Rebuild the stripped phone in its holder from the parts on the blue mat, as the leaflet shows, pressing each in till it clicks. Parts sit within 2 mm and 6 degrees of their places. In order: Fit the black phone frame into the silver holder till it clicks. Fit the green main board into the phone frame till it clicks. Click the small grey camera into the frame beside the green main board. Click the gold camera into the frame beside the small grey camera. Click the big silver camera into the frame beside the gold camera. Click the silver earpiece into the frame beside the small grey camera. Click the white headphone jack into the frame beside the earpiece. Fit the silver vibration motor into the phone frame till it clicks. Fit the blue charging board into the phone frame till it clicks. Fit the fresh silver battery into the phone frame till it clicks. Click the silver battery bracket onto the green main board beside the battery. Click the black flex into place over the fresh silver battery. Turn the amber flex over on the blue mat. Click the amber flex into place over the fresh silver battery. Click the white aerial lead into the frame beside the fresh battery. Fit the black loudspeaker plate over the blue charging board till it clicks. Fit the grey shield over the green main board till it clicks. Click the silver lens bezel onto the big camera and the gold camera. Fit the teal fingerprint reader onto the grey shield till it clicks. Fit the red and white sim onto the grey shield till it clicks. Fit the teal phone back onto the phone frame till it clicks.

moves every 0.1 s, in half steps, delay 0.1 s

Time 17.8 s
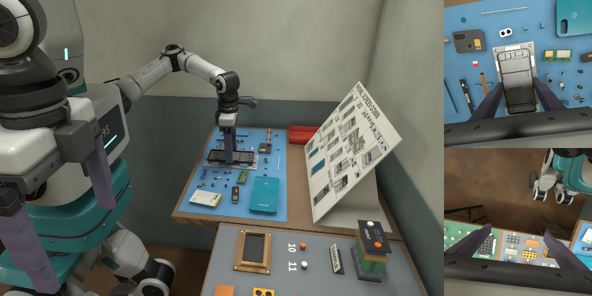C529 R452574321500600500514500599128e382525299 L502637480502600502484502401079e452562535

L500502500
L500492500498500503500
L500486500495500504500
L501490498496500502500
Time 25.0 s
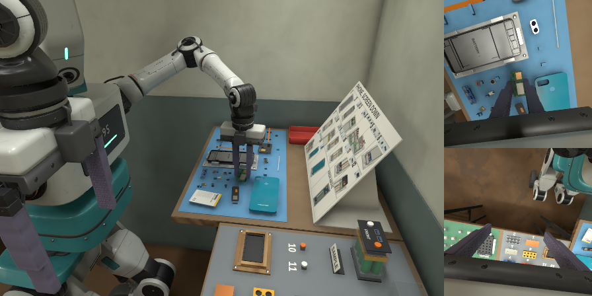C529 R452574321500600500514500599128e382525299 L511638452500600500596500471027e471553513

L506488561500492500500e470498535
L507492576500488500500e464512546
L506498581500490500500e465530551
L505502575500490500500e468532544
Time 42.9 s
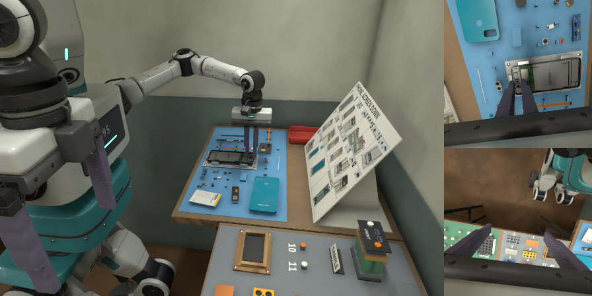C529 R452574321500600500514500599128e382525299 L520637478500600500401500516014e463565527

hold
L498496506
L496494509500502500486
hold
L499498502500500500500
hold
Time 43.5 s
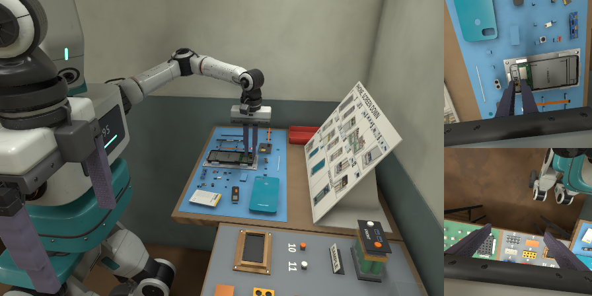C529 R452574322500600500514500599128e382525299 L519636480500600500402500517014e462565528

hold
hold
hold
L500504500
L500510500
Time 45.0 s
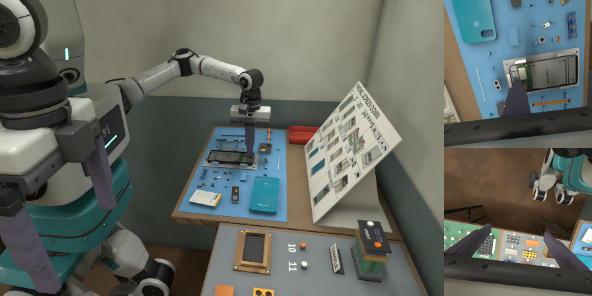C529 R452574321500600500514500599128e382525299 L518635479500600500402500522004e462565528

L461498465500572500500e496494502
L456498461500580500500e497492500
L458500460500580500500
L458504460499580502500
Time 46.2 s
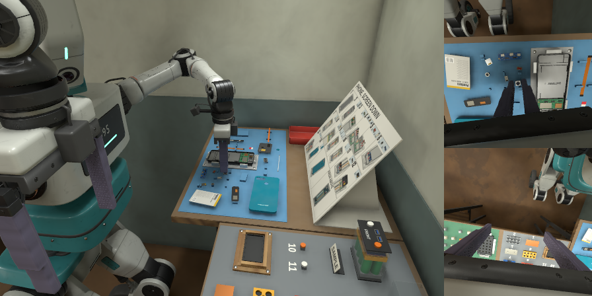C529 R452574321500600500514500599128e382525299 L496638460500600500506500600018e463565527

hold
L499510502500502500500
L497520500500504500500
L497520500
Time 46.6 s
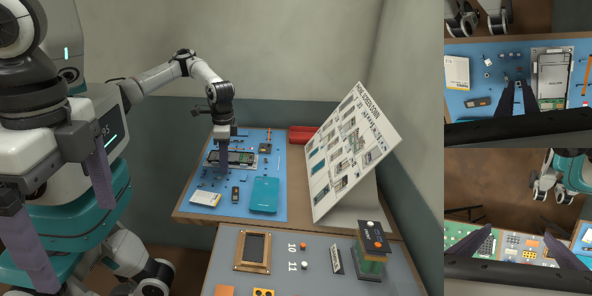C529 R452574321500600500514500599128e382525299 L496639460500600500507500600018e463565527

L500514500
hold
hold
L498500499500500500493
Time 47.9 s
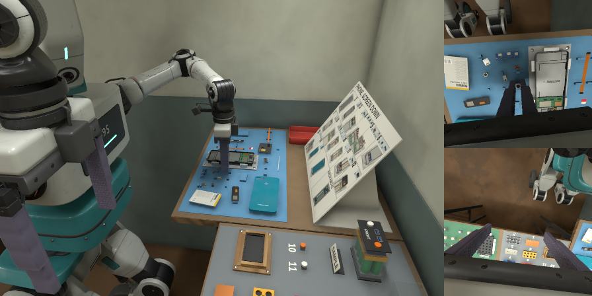C529 R452574321500600500514500599128e382525299 L498637461500600500509500600013e463565527

L552494555500506500500
L557498558500506500500
L556498560500506500500e495500504
L552498557501506498500
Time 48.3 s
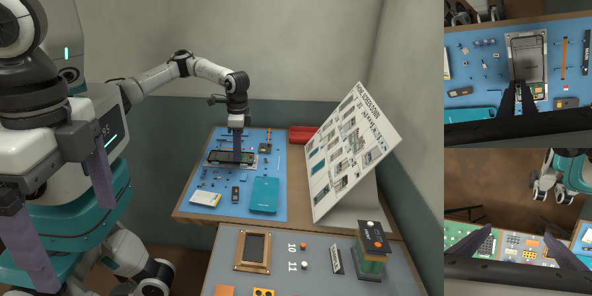C529 R452574322500600500514500599128e382525299 L509635473500600499513501599013e460567530

L547500551501506498500
L535504537
L524504525
L512500511
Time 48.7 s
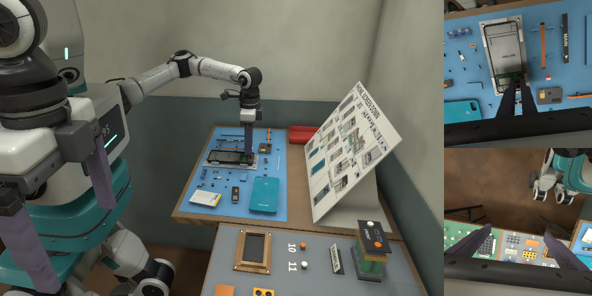C529 R452574322500600500514500599128e382525299 L518635482500600499516501599013e460567530

L503500502
hold
hold
L500506500
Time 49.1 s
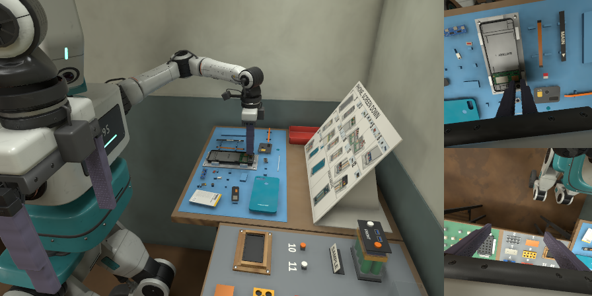C529 R452574321500600500514500599128e382525299 L519635483500600500516500599013e460567530

L501510498500502500505
hold
L500502500
hold
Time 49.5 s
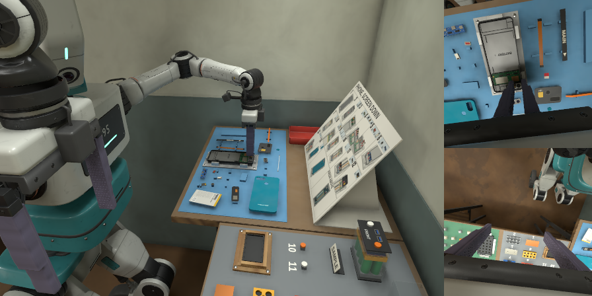C529 R452574321500600500514500599128e382525299 L520637483500600500517500598018e460568530

hold
L503496500
L507494500500500500483
L506494499
L503498500
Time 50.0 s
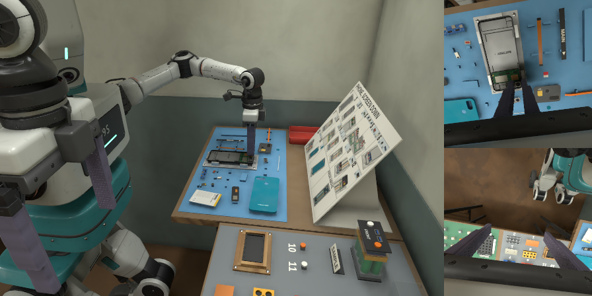C529 R452574321500600500514500599128e382525299 L520636483500600500517500598013e461567529

hold
hold
L500504500
L500510500
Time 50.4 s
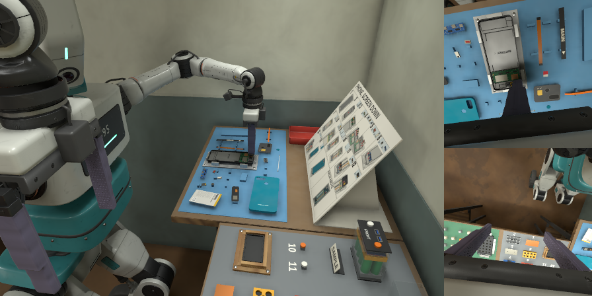C529 R452574321500600500514500599128e382525299 L521636483500600500517500598000e461567529

L500512500
L500510500
L500510500
hold
hold
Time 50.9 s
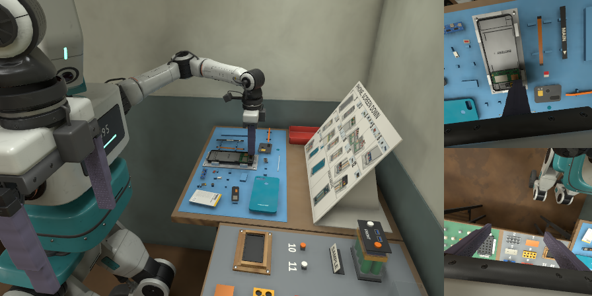C529 R452574321500600500514500599128e382525299 L521637483501600500517500598000e461568529

L499500502
L496490499500500500522
L483486490500502500500
L466488478500504500500
L444494465500506500500
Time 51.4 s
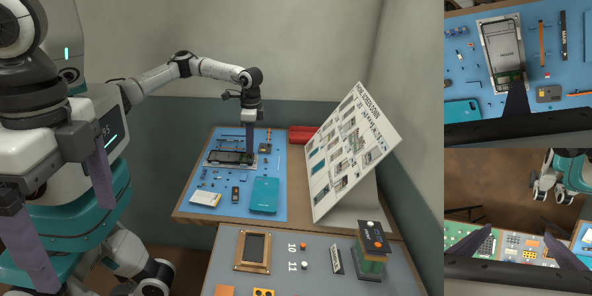C529 R452574321500600500514500599128e382525299 L518635482500600500518500598006e460567530

L425496453500510500500e482492512
L417500448500512500500
L417504448499510502500
L423506452499510502500
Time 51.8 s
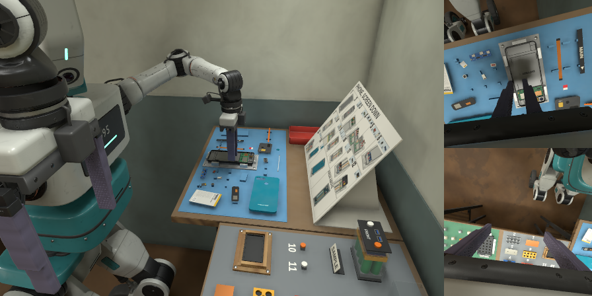C529 R452574321500600500514500599128e382525299 L501635472501600500526499597022e457566532

L430506457499510502500
L446506466500508503500
L465508477
L484512488499502502500
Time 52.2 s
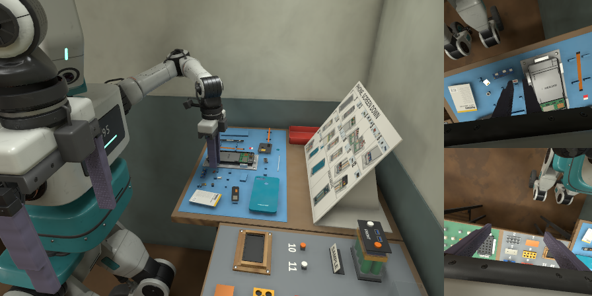C529 R452574321500600500514500599128e382525299 L488636464501600501532499595022e457566532

L497512498
L500508500
hold
hold
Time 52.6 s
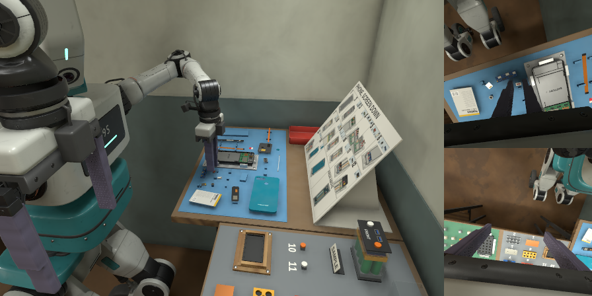C529 R452574321500600500514500599128e382525299 L486638463500600500532500595022e457567532

hold
L502510501
L502520501
L500520500
L500514500
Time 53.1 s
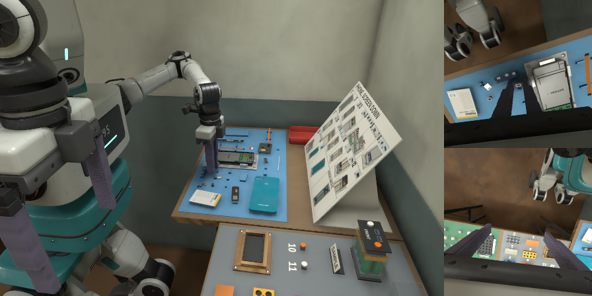C529 R452574321500600500514500599128e382525299 L486641463500600500532500595022e458568532

hold
hold
L500500500500500500490
hold
hold
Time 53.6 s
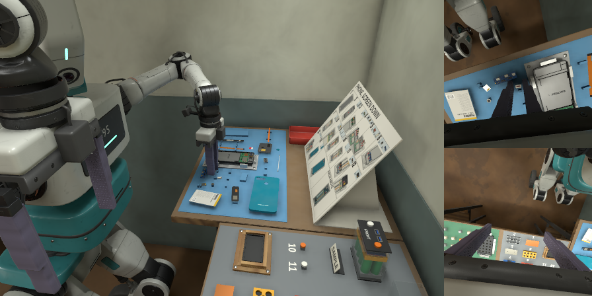C529 R452574321500600500514500599128e382525299 L486642463500600500532500595022e458569532

hold
L500496500
L500480500e496488502
L502466501e496482499
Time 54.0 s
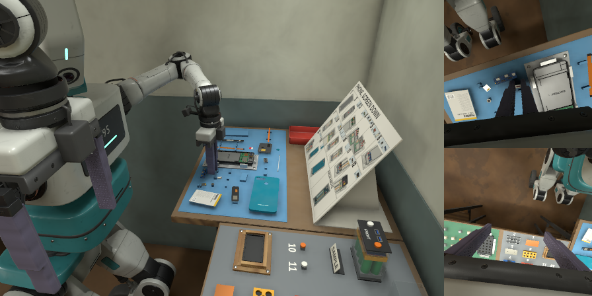C529 R452574321500600500514500599128e382525299 L486641463500600500532500595013e458567532

L515472506500498500500
L533484512500494500500
L553494519500492500500
L568498525500490500500
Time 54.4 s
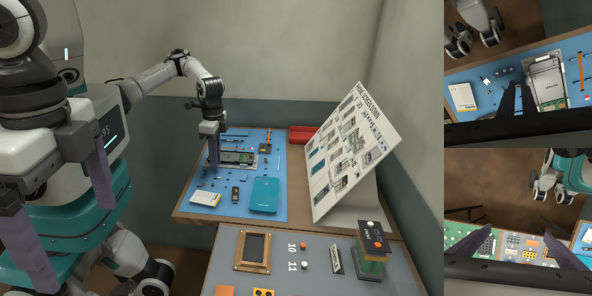C529 R452574321500600500514500599128e382525299 L492636464500600500530500596013e458566532

L576496528500490500500
L578494529501490498500
L573498528501490498500e520494482
L566502525501490498500e516490484
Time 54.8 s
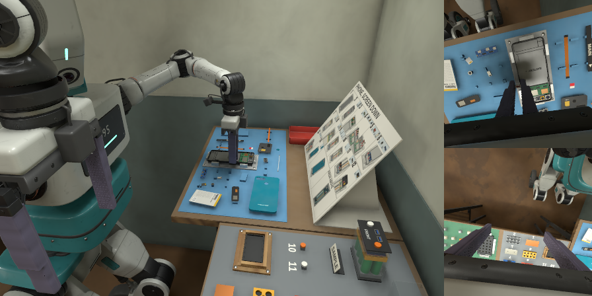C529 R452574321500600500514500599128e382525299 L506635470500600500523500597013e461566529

L550502519501492498500e514498488
L532502511e509500491
L515502506e506502495
Le499502502
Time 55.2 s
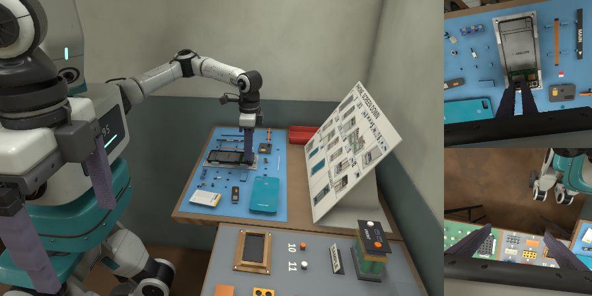C529 R452574321500600500514500599128e382525299 L518636474499600500518500598013e464566526

hold
L500500500500498500500
hold
hold
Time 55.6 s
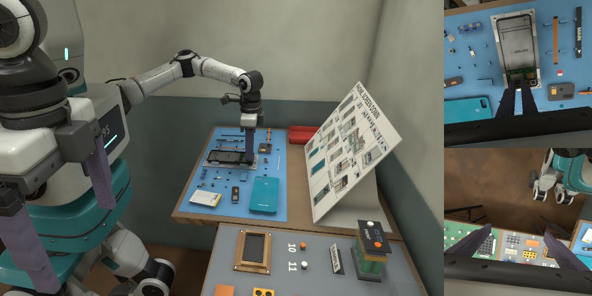C529 R452574321500600500514500599128e382525299 L518636474500600500517500599013e464566526

L498506499
L498510499500500500505
hold
hold
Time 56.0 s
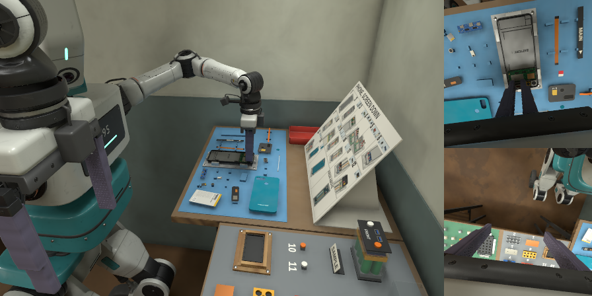C529 R452574321500600500514500599128e382525299 L518637474500600500517500599013e464566526

hold
hold
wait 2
L500498497
L499496494500500500482
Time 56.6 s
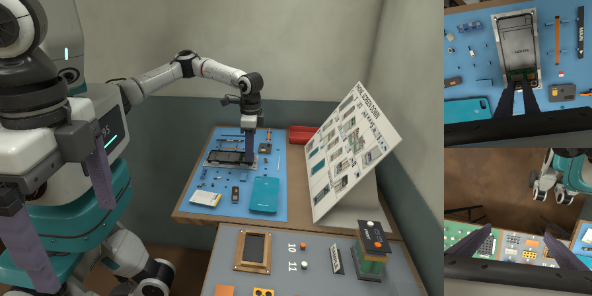C529 R452574321500600500514500599128e382525299 L518637474500600500517500599018e464566526

L498496496
hold
hold
hold
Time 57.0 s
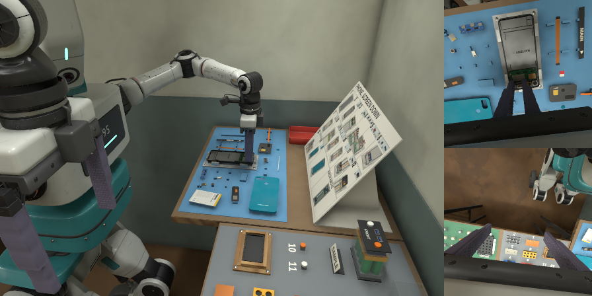C529 R452574321500600500514500599128e382525299 L518636473500600500517500599000e464566526

hold
hold
L500504500
L500510500
L500512500
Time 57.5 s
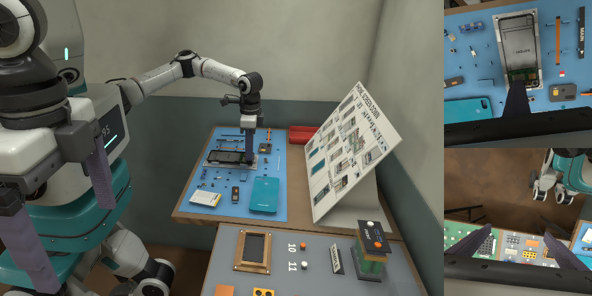C529 R452574321500600500514500599128e382525299 L518637473500600500517500599000e465566526

L500512500
hold
hold
L500498500
L497488498500500500528
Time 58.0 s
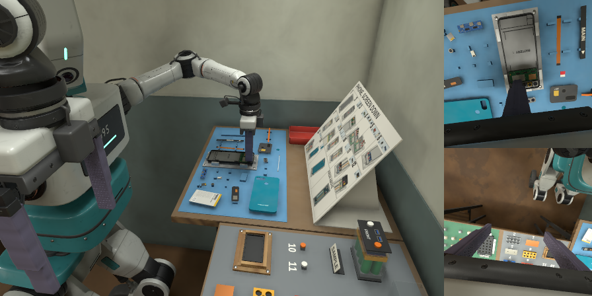C529 R452574321500600500514500599128e382525299 L518637473500600500517500599000e465566526

L485484487500498500500
L467488471500494500500
L445496450500488500500
L428500439500484500500e501486496
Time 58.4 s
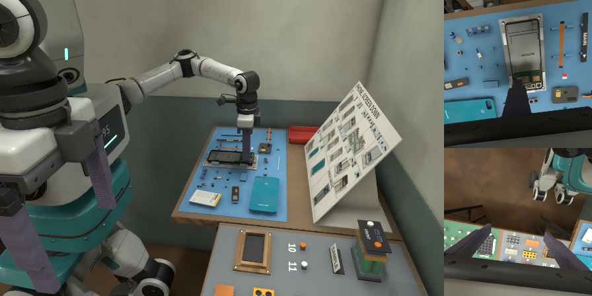C529 R452574321500600500514500599128e382525299 L514635470500600500515500599008e464566526

L425502436500486500500
L430506440499486502500
L448512455499490502500
L467516471499494502500
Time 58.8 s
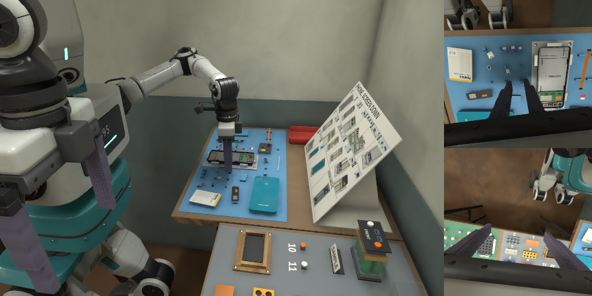C529 R452574321500600500514500599128e382525299 L498636457501600501503499600028e465563524

L483512486
hold
hold
hold
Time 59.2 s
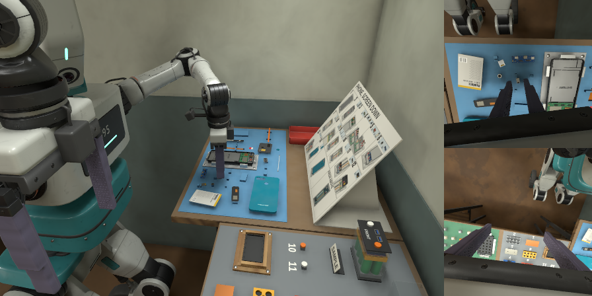C529 R452574321500600500514500599128e382525299 L493638453500600500501500600028e467563523

L502510501500498500500
L502520501
L502520501
L500512500
